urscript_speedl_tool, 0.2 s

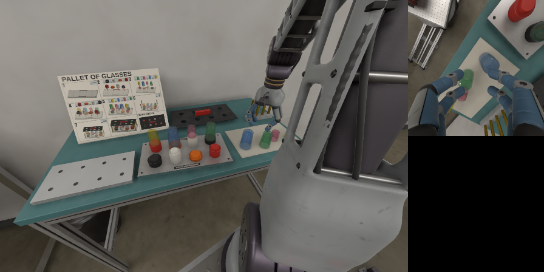R 228 335 487, -1 100 0, -81 0 59, 43, tips 19 -29 147, 18 30 146, -18 30 147, -18 -30 146. Base. Camera 467, 0 64 77, 100 0 0

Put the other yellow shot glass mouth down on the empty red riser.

speedl(in_tool([-0.181, -0.137, 0.006, 0.01, 0.00, 0.61]), a=5)
rq_move(168)
set_thumb([0.000, 0.000, 0.000])
set_index([0.000, 0.000, 0.000])
set_middle([0.000, 0.000, 0.000])
set_ring([0.000, 0.000, 0.000])
set_base([0.000, 0.000, 0.00])
